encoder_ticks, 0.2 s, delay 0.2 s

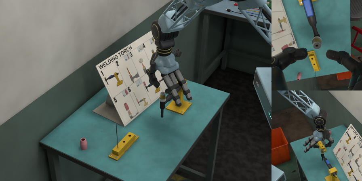R joints -34 40 -61 128 55 44 164, 542 -132 203, 1 0 -100, -66 75 0, 40, tips 0 -32 158, 30 124 157, 0 31 160, -30 124 157. Torso joints 587. Camera 631 1297 1196, 1 -82 -57, -100 -1 0
1663,2506,1359,3503,2671,2548,3910,40,0,-32,158,30,124,157,0,31,160,-30,124,157,587

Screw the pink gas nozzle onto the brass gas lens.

1648,2521,1389,3415,2618,2586,3881,40,0,-32,157,30,124,157,0,31,160,-30,124,157,587
